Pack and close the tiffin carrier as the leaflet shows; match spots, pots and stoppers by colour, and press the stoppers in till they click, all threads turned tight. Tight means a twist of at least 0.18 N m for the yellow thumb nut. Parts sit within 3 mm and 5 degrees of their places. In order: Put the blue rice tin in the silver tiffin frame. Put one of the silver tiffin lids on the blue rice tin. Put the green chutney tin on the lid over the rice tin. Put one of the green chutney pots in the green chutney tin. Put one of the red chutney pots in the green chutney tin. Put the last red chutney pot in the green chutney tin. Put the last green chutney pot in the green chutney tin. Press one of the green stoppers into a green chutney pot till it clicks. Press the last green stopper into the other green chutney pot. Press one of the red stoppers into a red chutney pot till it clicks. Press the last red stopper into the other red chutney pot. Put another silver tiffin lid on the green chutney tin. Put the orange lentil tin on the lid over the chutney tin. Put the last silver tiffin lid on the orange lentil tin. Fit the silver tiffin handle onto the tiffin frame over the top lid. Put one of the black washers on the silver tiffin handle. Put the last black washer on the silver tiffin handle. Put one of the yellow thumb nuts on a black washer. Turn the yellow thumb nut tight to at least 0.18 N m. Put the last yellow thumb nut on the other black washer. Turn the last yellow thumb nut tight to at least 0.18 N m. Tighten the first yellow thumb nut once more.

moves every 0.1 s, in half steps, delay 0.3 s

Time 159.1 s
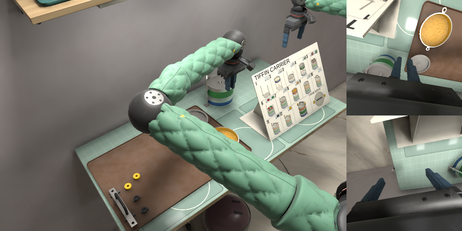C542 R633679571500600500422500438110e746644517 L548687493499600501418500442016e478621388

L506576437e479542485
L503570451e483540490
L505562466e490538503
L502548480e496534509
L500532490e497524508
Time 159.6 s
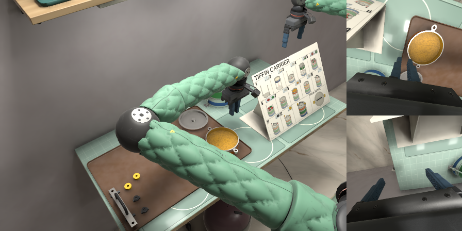C542 R633679571500600500422500438110e746644517 L550705474500600500419500442016e470628378

L500514497
hold
L500496497
hold
L500500497
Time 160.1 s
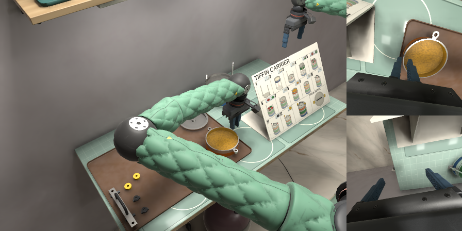C542 R633679571500600500422500438110e746645517 L550717469500600500419500442016e468633377

L500516497
L500532497
L501536498
L501532498
L500520497
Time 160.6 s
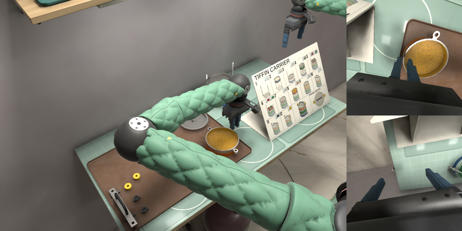C542 R633679571500600500422500438110e746645517 L550719469500600500419500442016e468634378

L500510497
L500504497
L500502497502500501484
hold
L501500498
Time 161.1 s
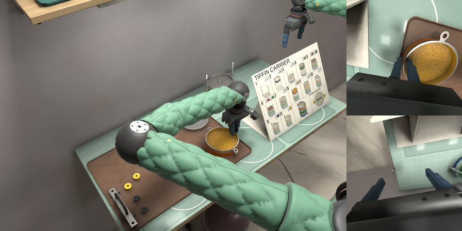C542 R633679571500600500422500438110e746645517 L550727469500600500419500442016e468639379

hold
hold
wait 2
L499472502500498500500
L497442510500492500500e508474506
L493418530500484500500e515460513
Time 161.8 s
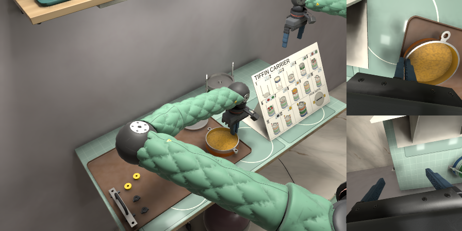C542 R633679571500600500422500438110e746645517 L550727469499600500419500442005e468639379

L492406546497476500500e521456522
L489408556497470500500e525464530
L486408564499466502500e529464535
L484412563499466502500e532464538
L487412562499466502500e535464540
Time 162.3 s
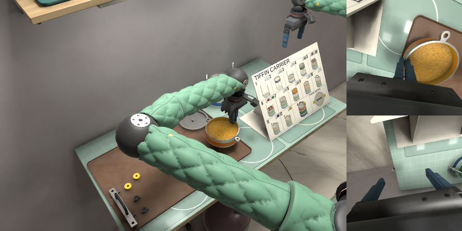C542 R633679571500600500422500438110e746644517 L549713476501600500426500433005e470631380

L487414562497466500500e537468544
L487414562497468500500e539468545
L487412562499466502500e542468545
L487414562499466502500e545470547
L485420565497464500500e550474553
